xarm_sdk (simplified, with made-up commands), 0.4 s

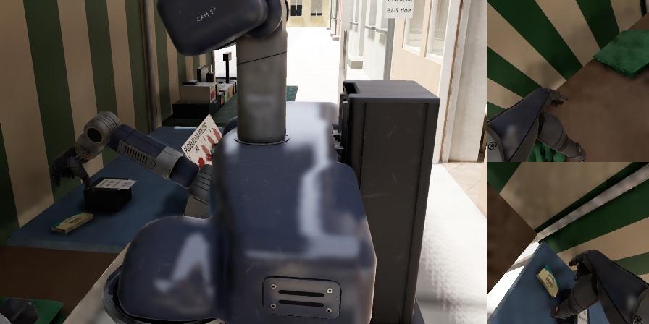R 606 -522 955, 10 -35 -93, 99 -7 13, 62, tips 15 -5 124, 15 98 126, 6 44 75, -10 40 66, -22 39 59. L 331 329 1004, 17 0 -99, -98 5 -17, 96, tips 15 11 123, 21 -104 125, 4 -105 126, -12 -105 122, -28 -104 102. Base. Camera -29 539 1398, 15 -94 -31, -99 -15 -1
right.set_servo_cartesian([606.3, -521.6, 955.3, 171.9, 19.7, 83.4])
right.set_gripper_position(545)
right.move_thumb(15.4, -5.3, 124.4)
right.move_index(15.1, 98.4, 125.6)
right.move_middle(5.8, 44.0, 74.7)
right.move_ring(-9.6, 40.5, 66.1)
right.move_little(-21.6, 39.1, 59.3)
left.set_servo_cartesian([331.5, 329.4, 1004.0, -170.1, 0.5, -93.0])
left.set_gripper_position(850)
left.move_thumb(15.1, 11.2, 123.2)
left.move_index(21.4, -104.5, 124.6)
left.move_middle(4.1, -104.5, 125.5)
left.move_ring(-12.3, -105.1, 121.6)
left.move_little(-28.4, -104.1, 102.4)
base.move(0.0, 0.0, 0.0)

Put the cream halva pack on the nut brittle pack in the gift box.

right.set_servo_cartesian([650.2, -572.0, 891.2, 177.3, 21.4, 76.8])
right.set_gripper_position(541)
right.move_thumb(15.5, -5.4, 124.4)
right.move_index(15.1, 98.2, 125.5)
right.move_middle(5.9, 44.0, 74.8)
right.move_ring(-9.7, 40.6, 66.1)
right.move_little(-21.4, 39.1, 59.3)
left.set_servo_cartesian([331.4, 329.6, 1003.8, -170.1, 0.5, -93.0])
left.move_thumb(15.0, 11.2, 123.2)
left.move_index(21.4, -104.6, 124.3)
left.move_middle(4.1, -104.3, 125.5)
left.move_ring(-12.3, -105.3, 121.6)
left.move_little(-28.5, -104.2, 102.5)
base.move(-0.2, -0.2, 0.0)
